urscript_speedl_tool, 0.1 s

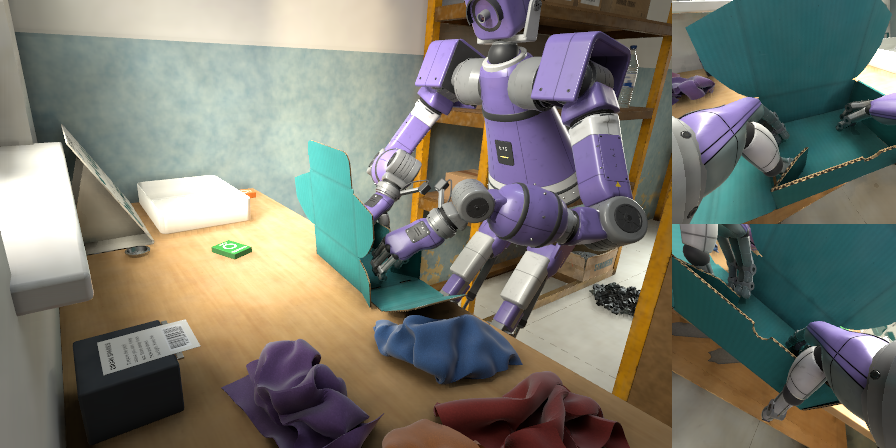R 91 404 977, -1 100 -1, -82 -1 -57, 96, tips 15 -9 123, 21 109 122, 3 114 120, -12 107 121. L 120 379 834, -22 87 45, 90 0 43, 33, tips 15 -23 124, 21 -72 125, 4 -72 125, -12 -72 122. Base. Camera 1155, 1 33 94, 100 -2 0

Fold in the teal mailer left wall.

speedl(in_tool([0.000, 0.000, 0.000, 0.00, 0.00, 0.00]), a=5) # right
rq_move(0) # right
set_thumb([0.000, 0.000, 0.000]) # right
set_index([0.000, 0.000, 0.000]) # right
set_middle([0.000, 0.000, 0.000]) # right
set_ring([0.000, 0.000, 0.000]) # right
speedl(in_tool([0.048, 0.040, 0.029, 0.00, 0.00, 0.00]), a=5) # left
rq_move(167) # left
set_thumb([0.000, 0.000, 0.000]) # left
set_index([0.000, 0.000, 0.000]) # left
set_middle([0.000, 0.000, 0.000]) # left
set_ring([0.000, 0.000, 0.000]) # left
set_base([0.000, 0.000, 0.00])
